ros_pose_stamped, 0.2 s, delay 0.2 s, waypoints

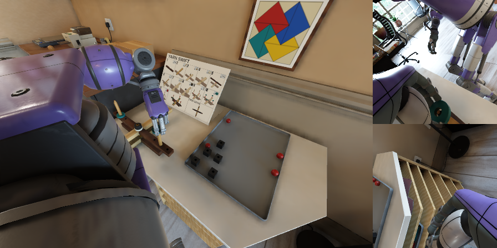R 171 -53 12, 23 96 -15, 70 -27 -66, 4, tips 15 37 125, 21 56 125, 4 56 125, -12 57 122. L 210 424 168, -1 0 -100, 0 100 0, 35, tips 14 -21 125, 24 -70 126, 7 -71 125, -10 -41 61. Base. Head 63 44. Camera 150 73 515, 33 64 -70, 89 -46 0
right_pose: {position: {x: 0.1710, y: -0.0526, z: 0.0120}, orientation: {x: -0.724, y: -0.222, z: -0.334, w: 0.561}}
right_gripper: {position: 0.0043}
right_thumb: {thumb_x: 0.0150, thumb_y: 0.0370, thumb_z: 0.1246}
right_index: {index_x: 0.0212, index_y: 0.0563, index_z: 0.1250}
right_middle: {middle_x: 0.0038, middle_y: 0.0564, middle_z: 0.1251}
right_ring: {ring_x: -0.0124, ring_y: 0.0569, ring_z: 0.1216}
left_pose: {position: {x: 0.2096, y: 0.4241, z: 0.1678}, orientation: {x: 0.001, y: -1.000, z: 0.001, w: 0.006}}
left_gripper: {position: 0.0346}
left_thumb: {thumb_x: 0.0144, thumb_y: -0.0208, thumb_z: 0.1246}
left_index: {index_x: 0.0242, index_y: -0.0703, index_z: 0.1261}
left_middle: {middle_x: 0.0066, middle_y: -0.0705, middle_z: 0.1253}
left_ring: {ring_x: -0.0098, ring_y: -0.0413, ring_z: 0.0609}
base: {forward: 0.0000, left: 0.0000, turn_left: 0.000}
head: {pan: 1.097, tilt: 0.769}

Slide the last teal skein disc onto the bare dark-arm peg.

right_pose: {position: {x: 0.1708, y: -0.0526, z: 0.0123}, orientation: {x: -0.723, y: -0.225, z: -0.331, w: 0.563}}
right_gripper: {position: 0.0038}
right_thumb: {thumb_x: 0.0156, thumb_y: 0.0379, thumb_z: 0.1241}
right_index: {index_x: 0.0212, index_y: 0.0562, index_z: 0.1248}
right_middle: {middle_x: 0.0037, middle_y: 0.0566, middle_z: 0.1251}
right_ring: {ring_x: -0.0124, ring_y: 0.0572, ring_z: 0.1216}
left_pose: {position: {x: 0.2096, y: 0.4241, z: 0.1626}, orientation: {x: 0.002, y: -1.000, z: -0.001, w: -0.001}}
left_gripper: {position: 0.0196}
left_thumb: {thumb_x: 0.0157, thumb_y: -0.0259, thumb_z: 0.1242}
left_index: {index_x: 0.0235, index_y: -0.0669, index_z: 0.1253}
left_middle: {middle_x: 0.0066, middle_y: -0.0700, middle_z: 0.1252}
left_ring: {ring_x: -0.0098, ring_y: -0.0404, ring_z: 0.0617}
base: {forward: -0.0001, left: 0.0001, turn_left: 0.000}
